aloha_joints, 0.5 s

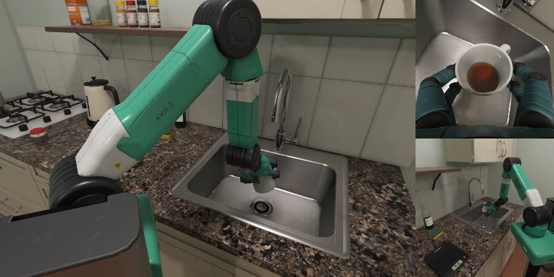R joints 77 43 132 -30 -41 65, 255 -487 938, 46 -55 -70, -45 -82 35, 67, tips 19 -43 146, 18 41 146, -18 40 146, -18 -42 146. Torso joints 861. Camera -315 -108 1433, 84 -27 -47, -31 -95 0
[1.348, 0.752, 2.297, -0.523, -0.716, 1.126, 0.53, 0.019, -0.043, 0.146, 0.018, 0.041, 0.146, -0.018, 0.040, 0.146, -0.018, -0.042, 0.146, 0.861]

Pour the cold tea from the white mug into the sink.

[1.291, 0.901, 2.184, 0.072, -0.827, 0.382, 0.42, 0.018, -0.017, 0.141, 0.018, -0.002, 0.134, -0.018, -0.002, 0.133, -0.018, 0.002, 0.133, 0.861]
